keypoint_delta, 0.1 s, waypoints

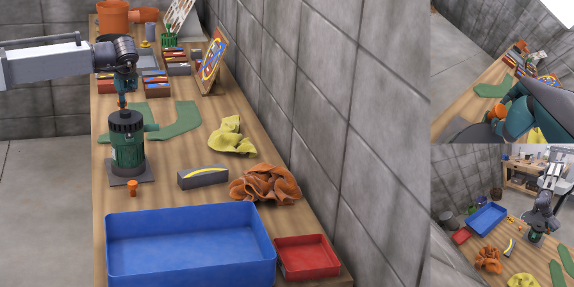R -288 777 1784, -1 100 -1, -17 0 99, 11, tips 16 25 121, 15 70 123, 7 33 70, -8 28 65, -17 31 57. Base. Camera 990, 1 46 89, 100 -1 0

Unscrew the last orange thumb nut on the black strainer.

R500499500485500496515500504t500497500i500503500m500500500r500500499l501500501 B499500500
